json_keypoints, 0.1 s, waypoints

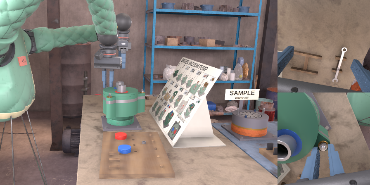R 522 -112 147, 0 0 -100, -97 23 0, 17. L 593 122 206, 0 0 -100, -6 100 0, 110. Camera 508 -1324 389, 12 97 -22, 99 -11 3
{"right": {"points": [521.4, -112.2, 266.8, 539.5, -116.6, 146.9, 503.6, -108.0, 146.8]}, "left": {"points": [592.6, 121.5, 326.5, 588.9, 186.4, 206.5, 596.6, 56.6, 206.5]}}

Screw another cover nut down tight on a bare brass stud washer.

{"right": {"points": [516.4, -113.2, 266.2, 532.6, -105.1, 146.2, 499.6, -121.7, 146.3]}, "left": {"points": [593.2, 121.3, 326.4, 588.9, 186.0, 206.3, 596.8, 56.2, 206.5]}}
